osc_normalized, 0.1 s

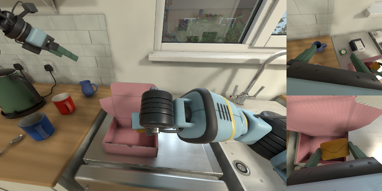R 483 21 124, 52 12 -85, 23 -97 0, 86. L 627 375 345, 65 -31 -70, -43 -90 0, 110. Base. Camera 212 8 450, 82 8 -57, 10 -100 0

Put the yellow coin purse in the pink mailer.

[0.007, 0.109, -0.030, 0.002, 0.000, -0.106, -0.40, 0.000, 0.000, 0.000, 0.000, 0.000, 0.000, -1.00, 0.000, 0.000, 0.000]
